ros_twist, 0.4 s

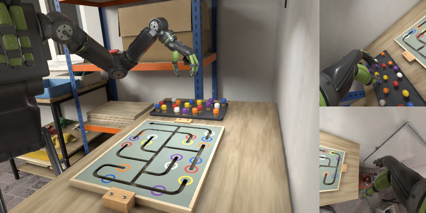R 511 10 311, 0 0 -100, 100 0 0, 96, tips 15 -12 123, 21 106 124, 4 106 125, -13 107 122, -28 104 102. L 302 598 172, 2 2 -100, -91 -42 -3, 39, tips 15 -19 124, 24 -73 125, 6 -74 125, -10 -40 66, -22 -39 60. Base. Camera 945 -40 329, -75 58 -31, 63 77 -8

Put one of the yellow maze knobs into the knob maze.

right_twist: {linear: {x: 0.000, y: 0.000, z: 0.000}, angular: {x: 0.00, y: 0.00, z: 0.00}}
right_gripper: {position: 0.096}
right_thumb: {thumb_x: 0.000, thumb_y: 0.000, thumb_z: 0.000}
right_index: {index_x: 0.000, index_y: 0.000, index_z: 0.000}
right_middle: {middle_x: 0.000, middle_y: 0.000, middle_z: 0.000}
right_ring: {ring_x: 0.000, ring_y: 0.000, ring_z: 0.000}
right_little: {little_x: 0.000, little_y: 0.000, little_z: 0.000}
left_twist: {linear: {x: -0.030, y: 0.036, z: -0.206}, angular: {x: -0.06, y: 0.06, z: 0.06}}
left_gripper: {position: 0.039}
left_thumb: {thumb_x: 0.000, thumb_y: 0.000, thumb_z: 0.000}
left_index: {index_x: 0.000, index_y: 0.000, index_z: 0.000}
left_middle: {middle_x: 0.000, middle_y: 0.000, middle_z: 0.000}
left_ring: {ring_x: 0.000, ring_y: 0.000, ring_z: 0.000}
left_little: {little_x: 0.000, little_y: 0.000, little_z: 0.000}
cmd_vel: {linear: {x: 0.000, y: 0.000}, angular: {z: 0.000}}
